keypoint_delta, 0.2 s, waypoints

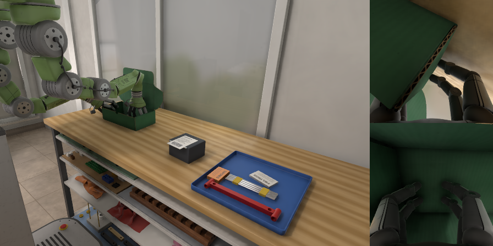R -261 489 1288, 0 100 2, -84 -2 54, 40, tips 18 -28 146, 18 29 147, -18 29 147, -18 -27 146. L -436 470 1415, 72 57 40, -69 53 49, 15, tips 19 18 142, 18 -13 142, -18 -23 146, -18 3 144. Base. Camera 508, 1 36 93, 100 -3 0

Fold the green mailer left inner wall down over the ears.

R499509499503501494495501498t500500500i500500501m500500500r500502500 L497518500521482491499496505t500489496i500504499m500531484r500479487 B500500500
